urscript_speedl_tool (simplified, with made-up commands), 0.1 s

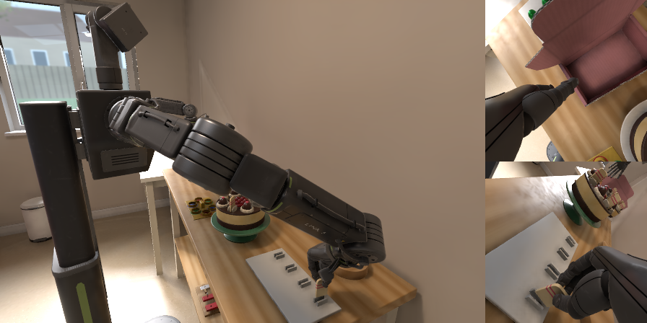R 183 417 460, 16 98 7, -41 0 91, 1, tips 13 30 104, 20 45 105, 6 43 105, -8 34 52, -18 33 47. L -229 275 1214, 35 71 -61, 35 -71 -62, 11, tips 58 -74 73, 25 -94 100, 5 -101 106, -16 -95 100, -35 -81 87. Base. Camera 486, 0 27 96, 100 0 0

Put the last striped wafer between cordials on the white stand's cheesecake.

right: speedl(in_tool([-0.029, 0.131, -0.159, -0.03, 0.00, -0.18]), a=5)
right: rq_move(255)
right: set_thumb([0.000, 0.000, 0.000])
right: set_index([0.000, 0.000, 0.000])
right: set_middle([0.000, 0.000, 0.000])
right: set_ring([0.000, 0.000, 0.000])
right: set_little([0.000, 0.000, 0.000])
left: speedl(in_tool([0.000, 0.000, 0.000, 0.00, 0.00, 0.00]), a=5)
left: rq_move(221)
left: set_thumb([0.000, 0.000, 0.000])
left: set_index([0.000, 0.000, 0.000])
left: set_middle([0.000, 0.000, 0.000])
left: set_ring([0.000, 0.000, 0.000])
left: set_little([0.000, 0.000, 0.000])
set_base([0.000, 0.000, 0.00])
